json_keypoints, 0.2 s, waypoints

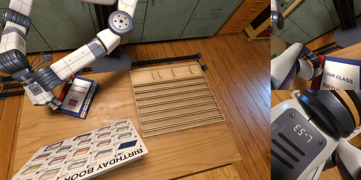R 663 -81 67, 0 -1 -100, 75 67 -1, 17, tips 13 33 123, 23 64 125, 6 64 125, -10 43 56, -22 42 51. L 545 -59 67, 0 0 -100, 85 53 0, 17, tips 17 -31 124, 18 -63 126, 4 -62 126, -10 -43 56, -22 -42 51. Base. Camera 815 269 656, -40 3 -92, -11 99 8
{"right": {"points": [663.8, -79.8, 187.5, 649.8, -92.8, 67.6, 677.1, -68.3, 67.4], "thumb": [13.2, 32.7, 123.2], "index": [23.5, 64.5, 125.1], "middle": [5.6, 64.3, 124.6], "ring": [-9.8, 43.3, 55.7], "little": [-21.9, 41.6, 51.1]}, "left": {"points": [545.2, -59.4, 187.1, 560.4, -49.6, 67.1, 529.4, -69.0, 67.2], "thumb": [17.4, -30.8, 124.4], "index": [17.8, -62.6, 125.5], "middle": [3.9, -62.4, 125.6], "ring": [-9.9, -43.2, 56.0], "little": [-22.0, -42.0, 50.9]}, "base": [0.0, 0.0, 0.000]}

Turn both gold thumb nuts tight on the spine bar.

{"right": {"points": [661.8, -78.9, 188.5, 653.0, -86.1, 68.6, 669.8, -73.1, 68.4], "thumb": [9.7, 44.9, 119.1], "index": [21.3, 51.0, 120.3], "middle": [6.2, 59.9, 124.0], "ring": [-9.9, 43.5, 55.6], "little": [-21.2, 40.8, 51.7]}, "left": {"points": [547.2, -62.3, 188.1, 563.8, -49.3, 68.1, 530.1, -75.2, 68.2], "thumb": [16.4, -26.8, 124.4], "index": [15.8, -66.6, 125.5], "middle": [2.9, -66.4, 125.6], "ring": [-10.0, -43.4, 55.9], "little": [-21.7, -42.0, 50.9]}}
